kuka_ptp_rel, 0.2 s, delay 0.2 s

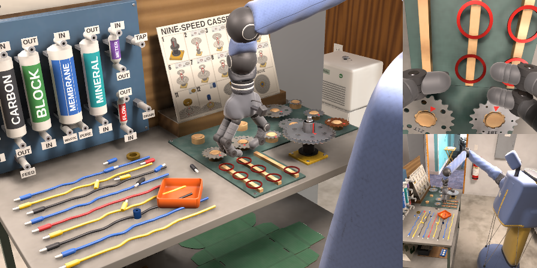R joints 121 49 -129 115 -69 12 72, 689 -342 867, 0 0 -100, 20 98 0, 41, tips 0 -32 158, 15 31 160, -15 31 160. Torso joints 582. Camera -172 675 1521, 65 -64 -41, -72 -69 -5

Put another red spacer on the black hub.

PTP_REL {A1 -0.84, A2 0.02, A3 -0.06, A4 -0.08, A5 0.45, A6 -0.75, A7 -0.03}
GRIP(41.0)
